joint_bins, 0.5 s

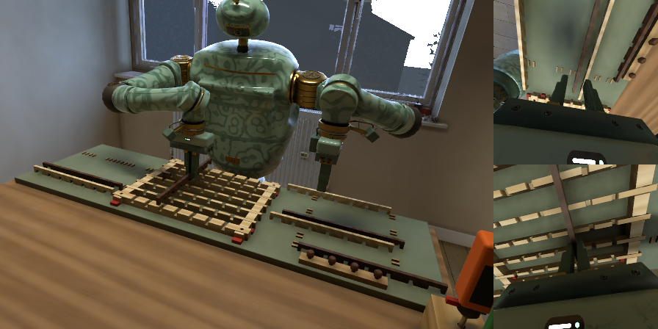R joints 95 12 -79 100 -143 125 41, 472 3 844, 0 -1 -100, 2 -100 1, 7. L joints 87 69 -58 112 139 -135 1, 479 366 905, 0 0 -100, 100 0 0, 30. Torso joints 186. Base. Camera 1196 416 1231, -87 -30 -39, -36 93 8

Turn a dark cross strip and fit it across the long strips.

126 126 125 124 129 123 134 1 128 128 128 128 128 128 127 70 128 128 128 128
